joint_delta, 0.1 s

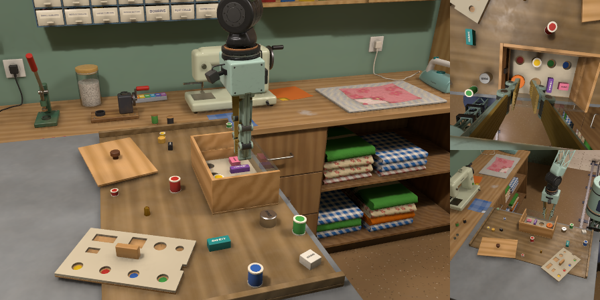R joints 40 37 118 -5 25 -33, 529 -434 150, -4 -2 -100, -3 -100 2, 27. Torso joints 238. Camera 826 510 622, -23 -87 -44, -97 26 0

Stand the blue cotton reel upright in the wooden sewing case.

R446493522497504566514
